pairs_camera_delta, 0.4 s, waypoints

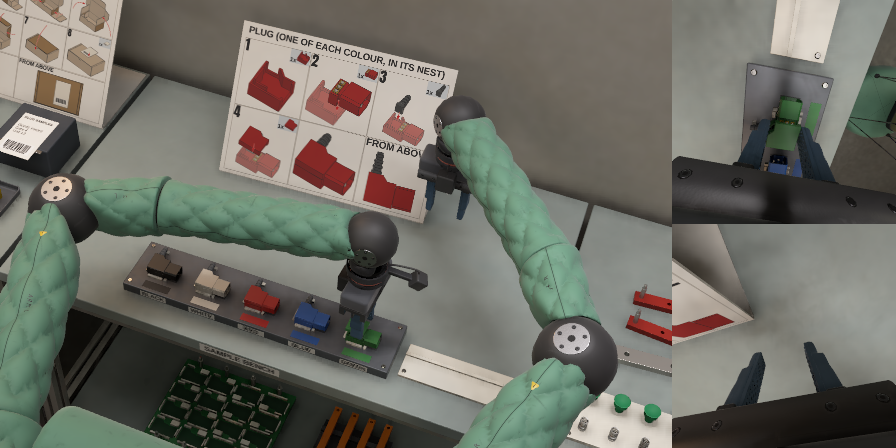R 200 -31 2009, -4 69 73, 93 30 -23, 48. L 45 167 1866, -4 69 73, -41 65 -64, 35. Base. Camera 1532, 5 -68 -73

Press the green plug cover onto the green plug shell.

R: position x=+0 y=+0 z=+0 rotation rx=+0.0 ry=+0.1 rz=+0.0 | L: position x=+0 y=+6 z=+6 rotation rx=+0.1 ry=-0.6 rz=-0.1 grip=-12 | base forward=+0 left=+0 turn_left=+0.0
